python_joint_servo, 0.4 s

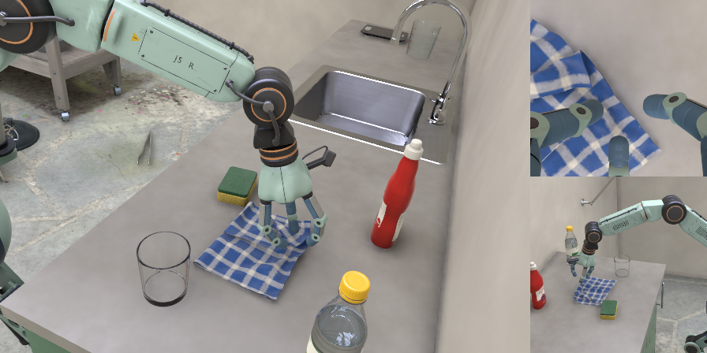R joints -19 35 66 -10 53 91, 634 200 977, 30 2 -95, 37 -92 10, 36, tips 0 -23 147, 27 16 147, -20 12 147. Torso joints 218. Camera 759 -344 1469, -28 78 -56, 91 40 11
arm.servo_j([-0.336, 0.608, 1.155, -0.170, 0.923, 1.583])
arm.gripper.move(0.036)
arm.move_thumb(0.000, -0.023, 0.147)
arm.move_index(0.027, 0.016, 0.147)
arm.move_middle(-0.020, 0.012, 0.147)
torso.move(0.218)

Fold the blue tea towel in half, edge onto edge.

arm.servo_j([-0.336, 0.599, 1.177, -0.194, 0.889, 1.596])
arm.gripper.move(0.016)
arm.move_thumb(0.000, -0.013, 0.144)
arm.move_index(0.017, 0.009, 0.144)
arm.move_middle(-0.009, 0.005, 0.143)
